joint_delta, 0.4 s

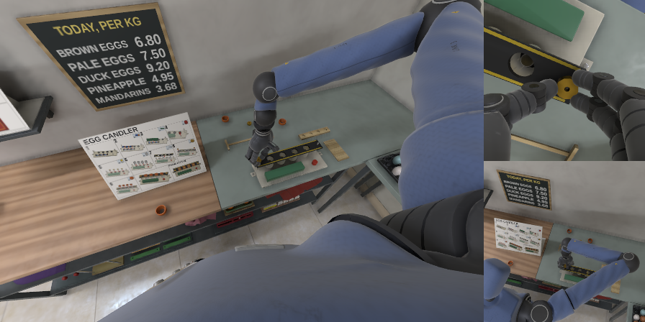R joints 96 44 -117 127 -70 -10 55, 562 -216 98, 0 0 -100, -42 91 0, 15, tips 0 -19 176, 15 18 177, -15 18 178. Torso joints 803. Base. Head -14 56. Camera 125 -24 786, 54 -13 -83, -25 -97 0

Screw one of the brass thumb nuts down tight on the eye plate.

R477507527500482490945485t500504498i500497499m500496498 T502 B500500500
